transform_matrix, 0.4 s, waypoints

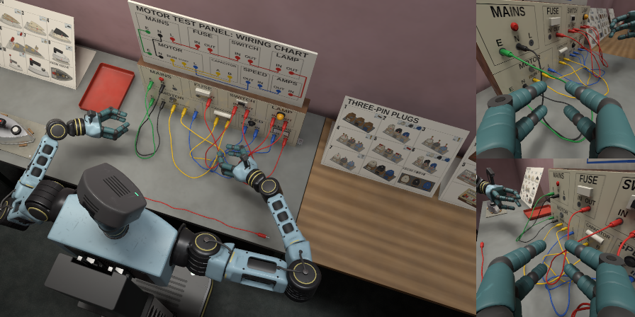R 438 -175 190, 46 83 -32, 87 -49 -2, 22, tips 19 -19 131, 19 19 131, -19 19 131, -19 -20 131. L 448 207 160, 55 -78 -29, -82 -58 -1, 22, tips 19 19 131, 19 -19 131, -19 -19 131, -19 19 131. Base. Camera -172 -384 1682, 38 10 -92, 32 -95 2
right matrix: 0.180 0.869 0.460 0.438 0.270 -0.494 0.827 -0.175 0.946 -0.025 -0.324 0.190; gripper: 0.022; thumb: 0.019 -0.019 0.131; index: 0.019 0.019 0.131; middle: -0.019 0.019 0.131; ring: -0.019 -0.020 0.131
left matrix: 0.165 -0.817 0.553 0.448 -0.243 -0.577 -0.780 0.207 0.956 -0.006 -0.293 0.160; gripper: 0.022; thumb: 0.019 0.019 0.131; index: 0.019 -0.019 0.131; middle: -0.019 -0.019 0.131; ring: -0.019 0.019 0.131
base: 0.000 0.000 0.000

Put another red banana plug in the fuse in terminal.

right matrix: 0.143 0.987 0.072 0.365 0.433 -0.128 0.892 -0.050 0.890 -0.096 -0.446 0.114; thumb: 0.019 -0.020 0.131; index: 0.019 0.020 0.131; middle: -0.019 0.020 0.131
left matrix: 0.164 -0.817 0.553 0.448 -0.242 -0.577 -0.780 0.207 0.956 -0.006 -0.293 0.160; middle: -0.019 -0.020 0.131
